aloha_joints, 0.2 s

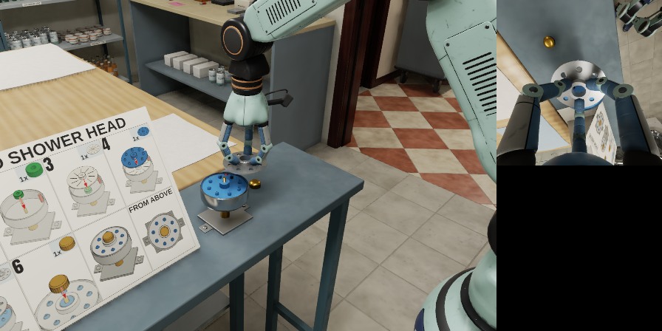R joints 38 22 96 5 56 -127, 393 -309 143, 0 -1 -100, 7 100 -1, 29, tips 0 -22 146, 18 10 145, -21 13 146. Torso joints 278. Base. Camera 351 448 590, 4 -85 -53, -100 -6 1
[0.662, 0.386, 1.669, 0.094, 0.979, -2.216, 0.20, 0.000, -0.022, 0.146, 0.018, 0.010, 0.145, -0.021, 0.013, 0.146, 0.278, 0.000, 0.000, 0.000]

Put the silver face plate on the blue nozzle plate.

[0.588, 0.416, 1.605, 0.093, 1.010, -2.120, 0.10, 0.000, -0.013, 0.143, 0.007, 0.004, 0.140, -0.010, 0.006, 0.141, 0.278, 0.000, 0.000, 0.000]
